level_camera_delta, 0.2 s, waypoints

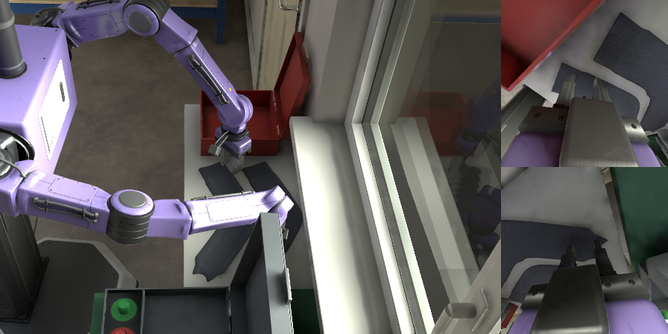R 131 1344 910, 0 100 0, -20 0 -98, 36. L 40 1341 1217, 0 100 0, 71 0 -71, 36. Base. Camera 1384, 5 74 67, 100 -7 0

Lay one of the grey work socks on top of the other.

R491508495500520500500 L541500506500519500500 B500500500
